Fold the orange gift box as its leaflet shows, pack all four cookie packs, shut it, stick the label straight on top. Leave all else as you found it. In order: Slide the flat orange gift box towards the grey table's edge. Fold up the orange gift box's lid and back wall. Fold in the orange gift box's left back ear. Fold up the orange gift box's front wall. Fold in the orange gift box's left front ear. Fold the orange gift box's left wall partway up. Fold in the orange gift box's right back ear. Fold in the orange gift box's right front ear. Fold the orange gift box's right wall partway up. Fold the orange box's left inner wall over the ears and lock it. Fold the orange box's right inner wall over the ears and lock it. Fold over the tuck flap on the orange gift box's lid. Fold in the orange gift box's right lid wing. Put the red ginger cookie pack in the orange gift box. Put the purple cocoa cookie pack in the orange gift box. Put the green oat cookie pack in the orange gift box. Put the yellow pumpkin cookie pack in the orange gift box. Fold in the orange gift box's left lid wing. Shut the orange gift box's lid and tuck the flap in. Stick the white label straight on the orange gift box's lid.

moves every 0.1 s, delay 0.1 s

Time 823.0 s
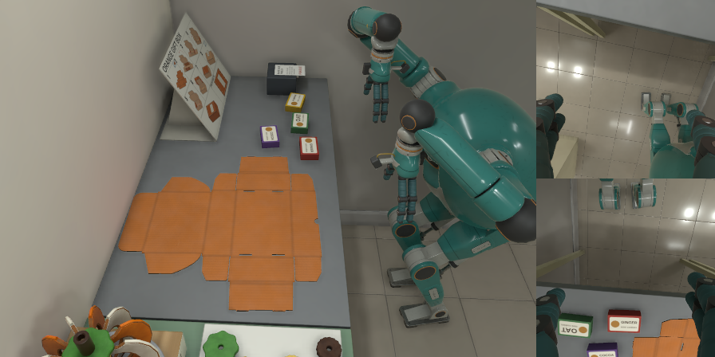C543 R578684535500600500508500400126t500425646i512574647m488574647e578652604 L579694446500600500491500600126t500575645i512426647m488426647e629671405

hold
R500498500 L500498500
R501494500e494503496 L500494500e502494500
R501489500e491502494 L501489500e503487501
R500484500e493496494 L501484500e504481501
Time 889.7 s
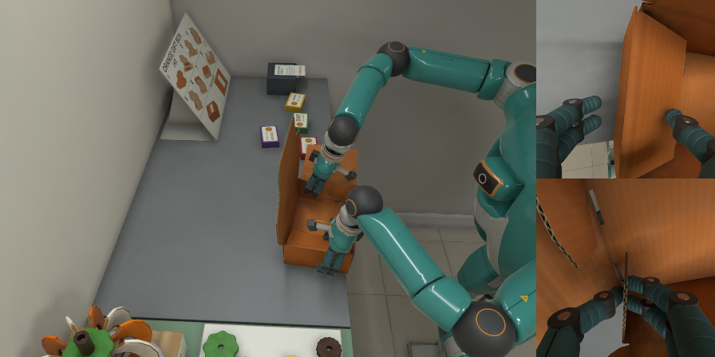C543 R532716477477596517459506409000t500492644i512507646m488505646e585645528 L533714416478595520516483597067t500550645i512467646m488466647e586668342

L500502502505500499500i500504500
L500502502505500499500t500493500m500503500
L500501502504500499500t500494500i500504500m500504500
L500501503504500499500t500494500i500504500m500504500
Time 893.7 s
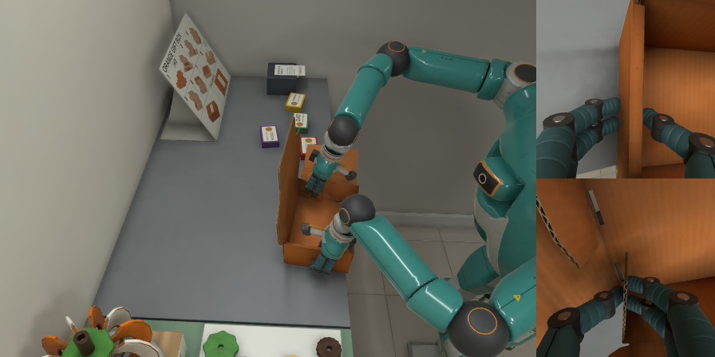C543 R532716477477596517459506409000t500492644i512507646m488505646e585645528 L530722417476595520523486596018t500524645i512489645m488488645e585671344

L500501500503501499500t500481493i500513495m500512495
L499501500t500480492i500514494m500512495
L499501500500500500500t500478491i500516494m500514494
L500501500497499501500
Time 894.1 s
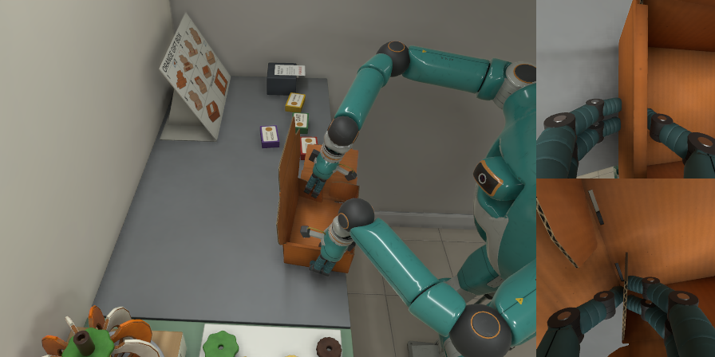C543 R532716477477596517459506409000t500492644i512507646m488505646e585645528 L530722417477595523524483596015t500522644i512490644m488490644e586672343

L500501501493498502500t500478491i500516494m500515494
L500502502489497502500t500481492m500514495
Ri500469479m500485494 L500503503487497502500t500480491i500517492m500516493
L499504503487497502500i500518491m500517492
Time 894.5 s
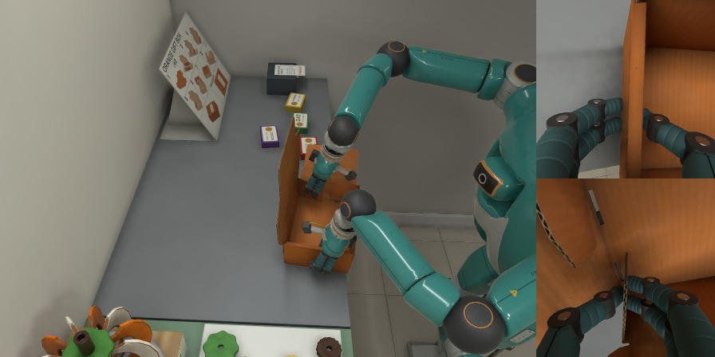C543 R532716477477596517459506409000t500492644i512507646m488505646e585645528 L530722417474596510521495598010t500518643i512491645m488491644e584670346

L499504502492498501500t500479491i500521490m500519491
L500504501497499500500i500522490m500520491
L500503502i500521490m500520491
Lt500482491m500520490
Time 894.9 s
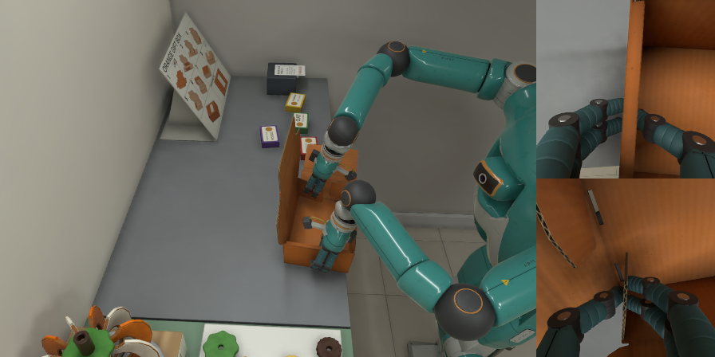C543 R532716477477596517459506409000t500492644i512507646m488505646e585645528 L530722416472596500518505598003t500514642i512493644m488493644e581669351

L500503502t500487494i500515493m500514493
L499502500503501499500t500496498i500504498m500504498
L499501499506502499500t500501500i500499500m500499500
Lt500502500i500497500m500497500
Lt500503500i500497500m500496500
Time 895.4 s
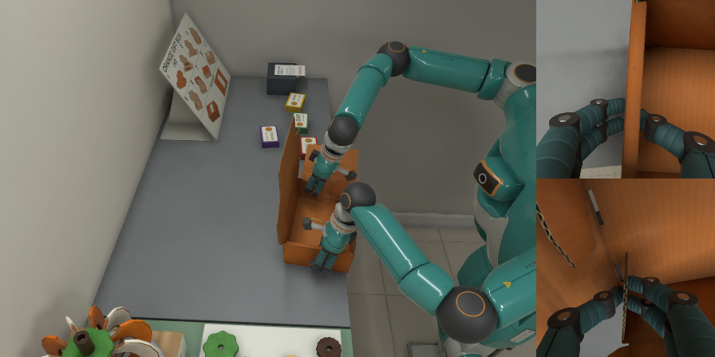C543 R532716477477596517459506409000t500492644i512507646m488505646e585645528 L530722416472596504519501598005t500515642i512493644m488493644e582669349

Li500497500
Lt500502500i500497500m500497500
Lt500501500i500497500m500497500
Lt500501501i500492501m500492501
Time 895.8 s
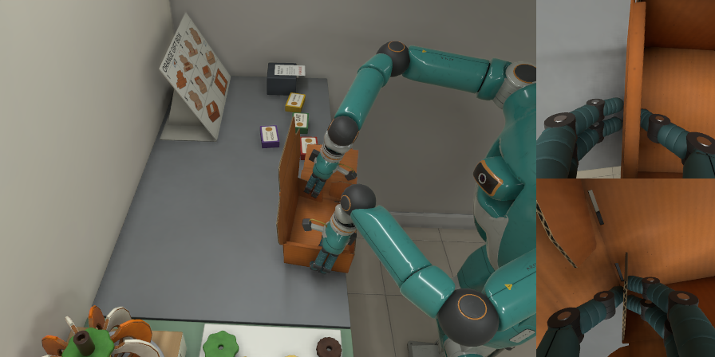C543 R532716477477596517459506409000t500492644i512507646m488505646e585645528 L530722416473596505520500598012t500518642i512489644m488489644e582669349

L500496499t500502503i500491502m500492502
L500482499t500503503m500493502
L499467500i500495501m500495501
L499461500t500502501
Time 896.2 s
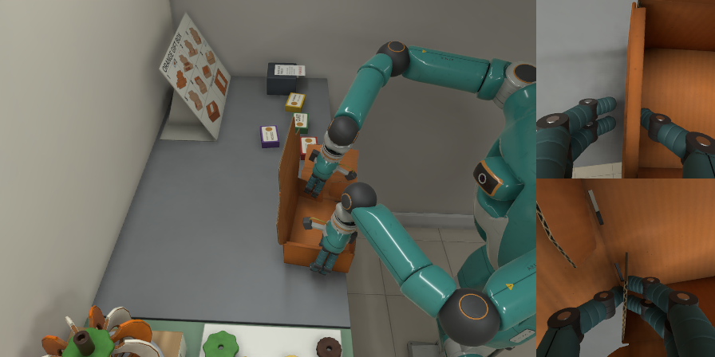C543 R532716477477596517459506409000t500492644i512507646m488505646e585645528 L530719416473596505520500598022t500520644i512481646m488481646e582668348

L499463500504499498500
L497475503518498493500
L496487506532497489500
L495494506539496487500
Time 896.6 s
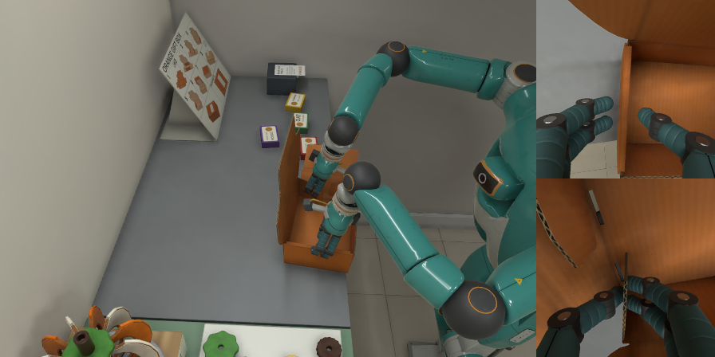C543 R532716477477596517459506409000t500492644i512507646m488505646e585645528 L530703417476596516518488598026t500522645i512479646m488479646e582662346

L495495506540496487500
L495498506537496488500
L496502505531497490500
L497508502517498495500
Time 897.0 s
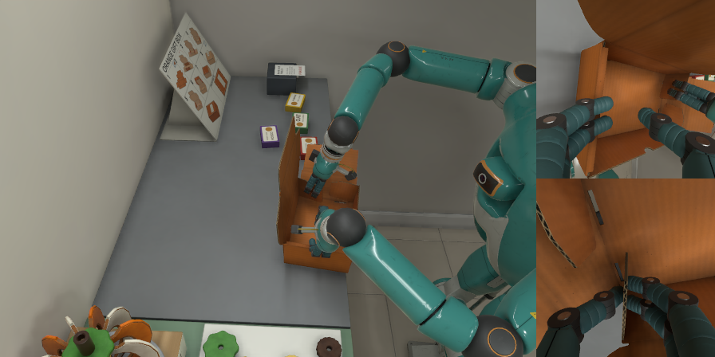C543 R532716477477596517459506409000t500492644i512507646m488505646e585645528 L528701421491575566505435576026t500522645i512479646m488479646e590675338

L499513500506499498500
L499512498
L499512497m500498501
L499514497i500498501m500495502
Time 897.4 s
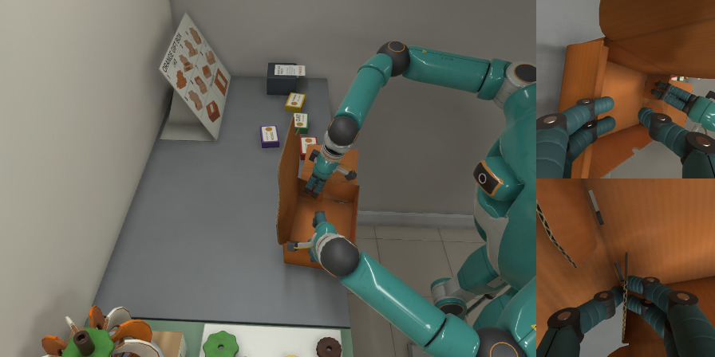C543 R532716477477596517459506409000t500492644i512507646m488505646e585645528 L528704422493564577501423564023t500522645i512480646m488483645e593681337

L499515497i500496502m500491503
L499514498i500493502m500488504
Li500489503m500484505
Li500487504m500480506
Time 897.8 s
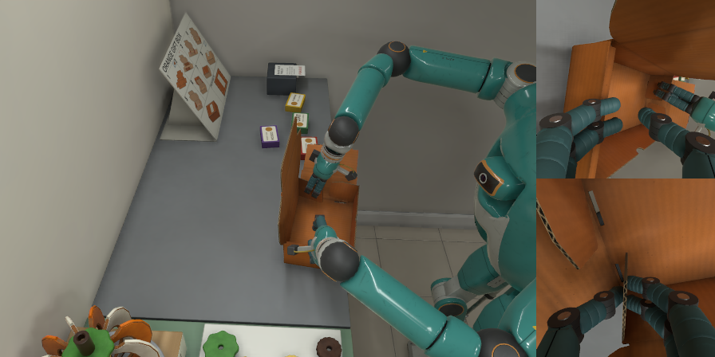C543 R532717477477596517459506409000t500492644i512507646m488505646e585645528 L528705421493564577501423564017t500522645i512487644m488490643e594682337

Li500485504m500478506
L499512500498500500500i500484504m500476506
L499513501493500501500i500483504m500474506
L500515503488500502500i500482503m500472505
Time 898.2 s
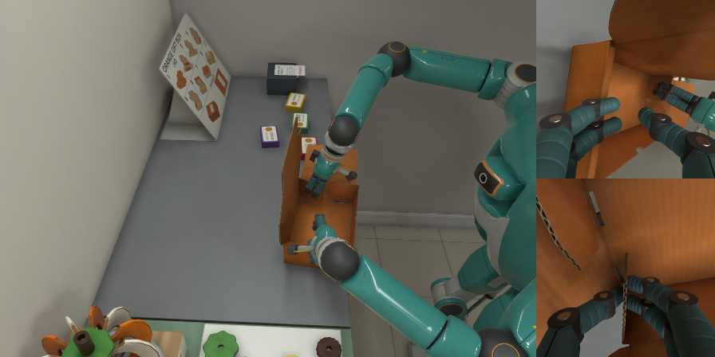C543 R532717477477596517459506409000t500492644i512507646m488505646e585645528 L528705421493564576501423564018t500522645i512485645m488489644e593682337

L500516503486500502500i500481504m500471505
L500516503487500501500i500481504m500470505
Rt500528483m500485493 L500517501490500501500i500481503m500469504
L500516500494501500500i500481503m500469504
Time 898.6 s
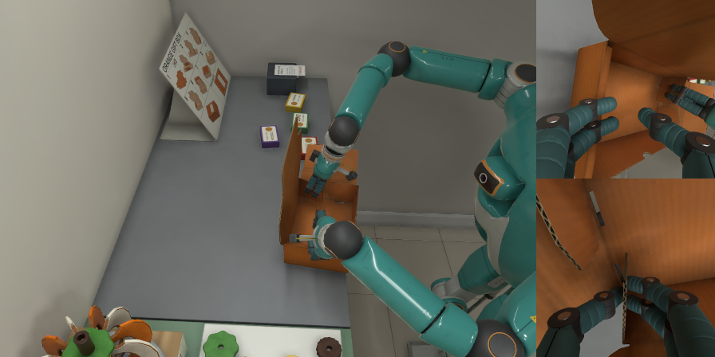C543 R532717477477596517459506409000t500492644i512507646m488505646e585645528 L528705422490576565504435576021t500522645i512482646m488485645e590676339

L499512499i500481503m500469504
L499506498498500499500m500469503
L500497498m500470503e499500501
L500491497
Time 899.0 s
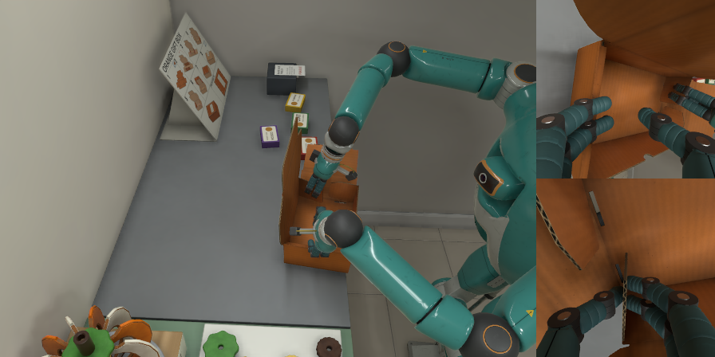C543 R532717477477596517459506409000t500492644i512507646m488505646e585645528 L528704424490579561505439579028t500522645i512476647m488478647e588674340

L499494497i500492501
L499498498i500504499m500486500
Li500513498m500493500
Li500514498m500498500
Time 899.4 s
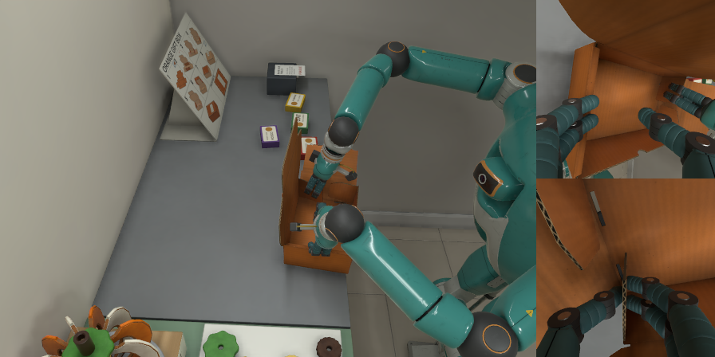C543 R532717477477596517459506409000t500492644i512506646m488505646e585645528 L528700423490579561504439579042t500522645i512464649m488461649e588673340

Lm500503500
Lm500506500
Lm500508499
Lm500510499
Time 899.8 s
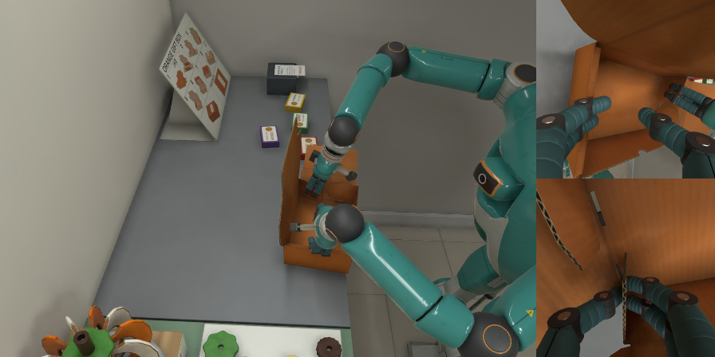C543 R532717477477596517459506409000t500492644i512506646m488505646e585645528 L528701423490579560504440580035t500522645i512477647m488463649e588673340

L502501504496501504500t500509500i500492500m500502498
L507500512485504514500t500518500i500483500m500492498
L510500518477505521500t500521500i500480500m500486499
L511502521475505523500t500515500
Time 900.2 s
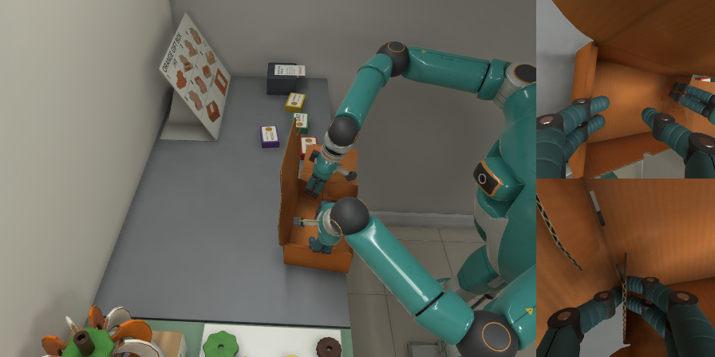C543 R532717477478596517459506409000t500492644i512506646m488505646e585645528 L529701425484583553512449585042t500529646i512472647m488469647e587671341

L509509520477503520500
L505517517482499515500
L502524515486497511500
L500528512489496507500
